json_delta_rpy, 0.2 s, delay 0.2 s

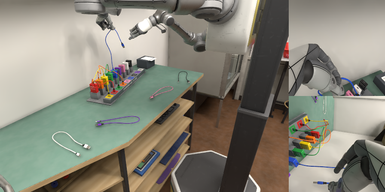R 644 -16 1137, 84 12 -53, -14 99 0, 11, tips 15 31 135, 16 70 136, 7 47 80, -11 44 71. L 730 72 1194, -6 -58 -82, -100 10 0, 0, tips 19 -47 122, 20 -57 123, 7 -48 68, -11 -47 60. Base. Camera -154 916 1373, 54 -69 -48, -80 -59 -4

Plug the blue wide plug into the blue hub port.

{"right": {"position": {"x": 4.0, "y": 0.9, "z": -2.0}, "rotation": {"roll": -1.4, "pitch": 0.2, "yaw": 2.2}}}
